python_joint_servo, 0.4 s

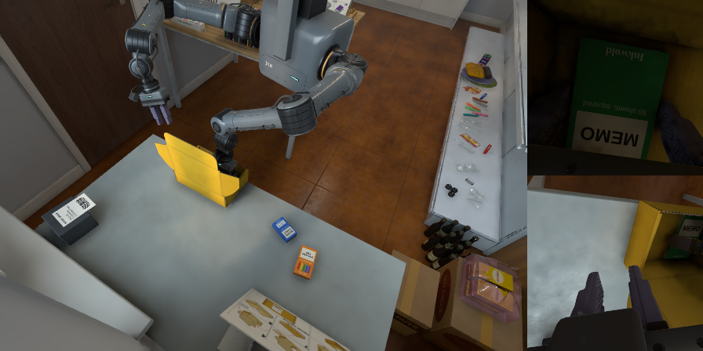R joints 106 53 -106 101 -66 21 -70, 517 -234 961, 5 37 -93, -53 80 29, 30. L joints 97 9 -121 97 -62 -13 8, 492 47 792, 27 6 -96, 20 -98 0, 94. Torso joints 348. Base. Camera 907 581 1705, -49 -37 -79, -67 74 6
right.servo_j([1.858, 0.932, -1.856, 1.755, -1.157, 0.366, -1.227])
right.gripper.move(0.030)
left.servo_j([1.686, 0.157, -2.115, 1.685, -1.077, -0.220, 0.146])
left.gripper.move(0.094)
torso.move(0.348)
base.move(0.000, 0.000, 0.000)

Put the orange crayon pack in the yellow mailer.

left.servo_j([1.805, 0.203, -2.020, 1.819, -1.191, -0.144, 0.224])
